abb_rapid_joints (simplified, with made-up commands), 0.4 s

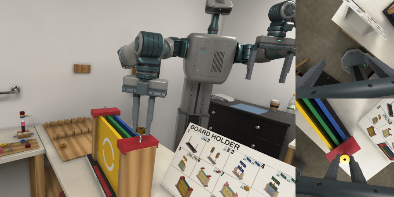R joints 76 33 -64 60 70 -100 -148, 764 -349 313, 0 0 -100, 15 99 0, 29. L joints 104 35 -83 116 -73 98 -97, 504 135 495, 0 0 -100, 0 -100 0, 128. Torso joints 888. Base. Camera 1304 -318 551, -97 -4 -24, -6 99 10
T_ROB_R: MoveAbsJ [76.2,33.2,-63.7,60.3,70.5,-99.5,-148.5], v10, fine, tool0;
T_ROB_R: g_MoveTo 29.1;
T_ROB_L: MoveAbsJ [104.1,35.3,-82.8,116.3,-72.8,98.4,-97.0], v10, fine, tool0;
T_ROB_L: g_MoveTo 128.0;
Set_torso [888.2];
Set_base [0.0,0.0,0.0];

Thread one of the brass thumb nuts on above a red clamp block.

T_ROB_R: MoveAbsJ [75.3,33.1,-63.8,60.0,70.1,-98.5,-148.7], v30, fine, tool0;
T_ROB_R: g_MoveTo 0.0;
Set_base [0.1,0.1,0.0];
